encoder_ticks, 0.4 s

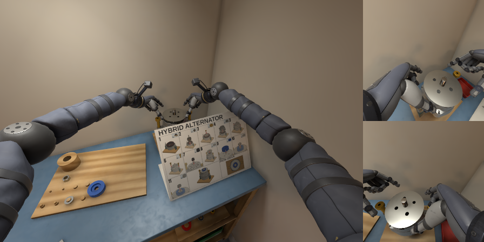R joints 77 23 -66 53 78 -48 35, 770 -98 210, 3 56 -82, 100 -1 2, 68, tips 15 -10 124, 15 103 125, 6 44 74, -10 40 66, -21 39 59. L joints 90 17 -100 49 108 -31 37, 772 29 207, 1 -61 -79, -100 0 -2, 68, tips 15 9 124, 15 -103 124, 6 -44 74, -10 -41 67, -21 -39 60. Torso joints 751. Base. Camera 137 -9 617, 79 -8 -60, -10 -99 0
2921,2309,1300,2650,2939,1500,2446,68,15,-10,124,15,103,125,6,44,74,-10,40,66,-21,39,59,3072,2242,911,2602,3276,1690,2467,68,15,9,124,15,-103,124,6,-44,74,-10,-41,67,-21,-39,60,751,0,0,2048

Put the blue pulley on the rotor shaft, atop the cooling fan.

2958,2313,1293,2652,2956,1472,2454,69,15,-10,123,15,103,125,6,44,74,-10,40,66,-21,39,59,3110,2249,901,2609,3299,1665,2469,68,15,9,124,16,-104,124,6,-44,74,-10,-41,67,-21,-39,60,751,0,0,2048
